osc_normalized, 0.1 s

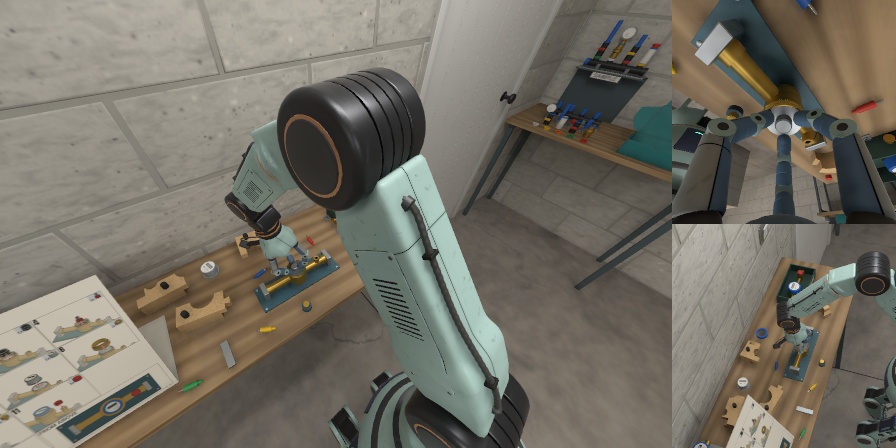R 423 37 78, -13 -20 -97, 41 -90 13, 26, tips 0 -21 146, 18 11 146, -19 11 147. Base. Camera 38 163 655, 56 -40 -73, -58 -81 0

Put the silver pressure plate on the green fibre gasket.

[0.000, -0.002, -0.006, 0.000, 0.000, 0.000, 0.71, 0.000, 0.032, 0.001, -0.028, -0.016, 0.001, 0.026, -0.019, 0.000, 0.000, 0.000, 0.000]
